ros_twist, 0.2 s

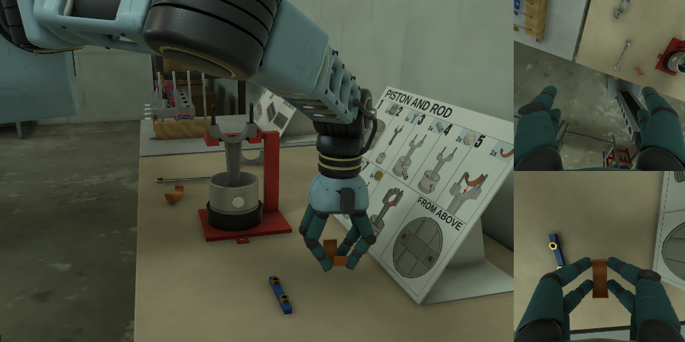R 399 -385 71, 1 0 -100, 90 -43 1, 18, tips 19 -17 131, 19 17 131, -19 18 131, -19 -16 131. L 377 345 422, 0 0 -100, 0 -100 0, 112, tips 19 66 131, 19 -66 131, -19 -66 131, -19 66 131. Base. Camera -26 -833 416, 51 80 -33, 84 -54 0

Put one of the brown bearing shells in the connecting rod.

right_twist: {linear: {x: 0.001, y: 0.115, z: 0.196}, angular: {x: 0.01, y: -0.01, z: 0.65}}
right_gripper: {position: 0.003}
right_thumb: {thumb_x: 0.000, thumb_y: 0.000, thumb_z: 0.000}
right_index: {index_x: 0.000, index_y: 0.000, index_z: 0.000}
right_middle: {middle_x: 0.000, middle_y: 0.000, middle_z: 0.000}
right_ring: {ring_x: 0.000, ring_y: 0.000, ring_z: 0.000}
left_twist: {linear: {x: 0.000, y: 0.000, z: 0.000}, angular: {x: 0.00, y: 0.00, z: 0.00}}
left_gripper: {position: 0.112}
left_thumb: {thumb_x: 0.000, thumb_y: 0.000, thumb_z: 0.000}
left_index: {index_x: 0.000, index_y: 0.000, index_z: 0.000}
left_middle: {middle_x: 0.000, middle_y: 0.000, middle_z: 0.000}
left_ring: {ring_x: 0.000, ring_y: 0.000, ring_z: 0.000}
cmd_vel: {linear: {x: 0.000, y: 0.000}, angular: {z: 0.00}}
